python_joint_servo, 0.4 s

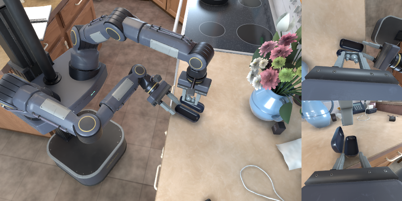R joints -5 101 74 82 16 -92 87, 595 159 16, 91 -1 -42, -1 -100 0, 45. L joints -22 61 -42 37 16 89 97, 650 163 110, 0 0 -100, -99 -15 0, 41. Torso joints 508. Camera 798 -363 791, -32 51 -80, 84 54 0
right.servo_j([-0.091, 1.767, 1.299, 1.428, 0.272, -1.605, 1.522])
right.gripper.move(0.045)
left.servo_j([-0.388, 1.062, -0.740, 0.648, 0.278, 1.553, 1.696])
left.gripper.move(0.041)
torso.move(0.508)

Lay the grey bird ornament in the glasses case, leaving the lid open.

right.servo_j([-0.092, 1.765, 1.299, 1.429, 0.271, -1.605, 1.522])
right.gripper.move(0.040)
left.servo_j([-0.397, 1.102, -0.742, 0.761, 0.300, 1.417, 1.534])
left.gripper.move(0.035)
